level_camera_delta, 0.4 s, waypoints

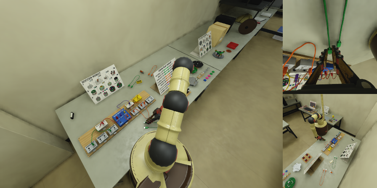R 66 1028 440, -59 79 -17, 5 -17 -98, 15. Base. Camera 1080, 0 80 61, 100 0 0

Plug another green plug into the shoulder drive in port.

R500485500500500500485 B500500500
